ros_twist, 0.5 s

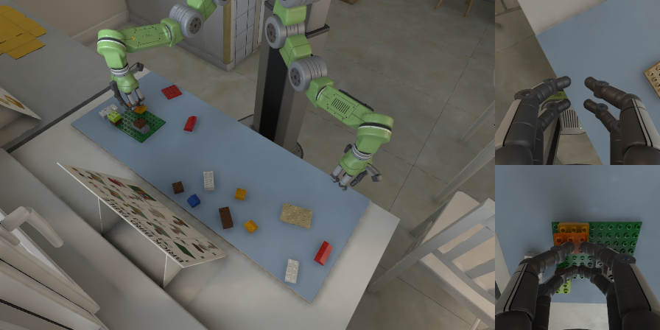R 581 -52 72, 0 0 -100, -40 92 0, 7, tips 19 -11 146, 18 12 146, -18 6 143, -18 -5 144. L 136 621 77, 0 0 -100, 100 -7 0, 18, tips 18 17 146, 18 -17 147, -18 -18 146, -18 17 146. Base. Camera 747 880 919, -36 -46 -81, -83 56 6

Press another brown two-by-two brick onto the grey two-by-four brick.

right_twist: {linear: {x: 0.004, y: -0.022, z: 0.026}, angular: {x: -0.02, y: 0.00, z: -0.05}}
right_gripper: {position: 0.000}
right_thumb: {thumb_x: 0.000, thumb_y: -0.001, thumb_z: -0.001}
right_index: {index_x: 0.000, index_y: 0.003, index_z: 0.001}
right_middle: {middle_x: 0.000, middle_y: 0.004, middle_z: 0.002}
right_ring: {ring_x: 0.000, ring_y: -0.003, ring_z: 0.001}
left_twist: {linear: {x: 0.000, y: 0.000, z: 0.000}, angular: {x: 0.00, y: 0.00, z: 0.00}}
left_gripper: {position: 0.018}
left_thumb: {thumb_x: 0.000, thumb_y: 0.000, thumb_z: 0.000}
left_index: {index_x: 0.000, index_y: 0.000, index_z: 0.000}
left_middle: {middle_x: 0.000, middle_y: 0.000, middle_z: 0.000}
left_ring: {ring_x: 0.000, ring_y: 0.000, ring_z: 0.000}
cmd_vel: {linear: {x: 0.000, y: 0.000}, angular: {z: 0.000}}
